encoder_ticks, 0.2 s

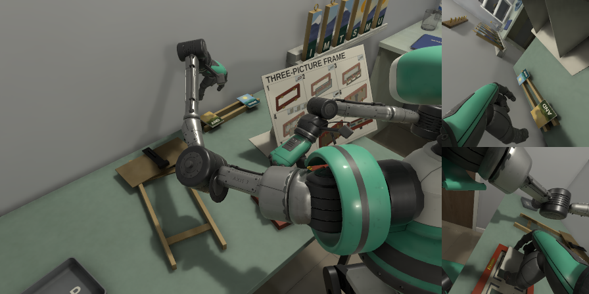R joints 89 2 -78 98 100 -64 -15, 278 219 66, -29 3 -96, -32 94 12, 32, tips 15 14 124, 15 78 125, 6 45 62, -10 43 56, -22 41 51. L joints 77 49 -29 75 74 -83 -51, 667 356 131, 26 18 -95, -56 83 1, 43, tips 15 -7 125, 15 -86 126, 7 -44 74, -10 -40 66, -22 -39 60. Torso joints 141. Base. Camera -318 491 743, 75 -13 -64, -17 -99 0
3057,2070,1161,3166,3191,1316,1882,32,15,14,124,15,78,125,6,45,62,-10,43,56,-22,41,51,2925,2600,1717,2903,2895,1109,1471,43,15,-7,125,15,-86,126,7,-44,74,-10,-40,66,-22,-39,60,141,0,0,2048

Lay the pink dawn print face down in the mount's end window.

3031,2060,1160,3124,3224,1297,1854,17,16,26,123,16,66,124,6,44,63,-10,43,56,-21,41,51,2925,2600,1718,2902,2895,1108,1470,43,15,-7,125,15,-86,126,7,-44,74,-10,-40,66,-21,-39,60,141,0,0,2048
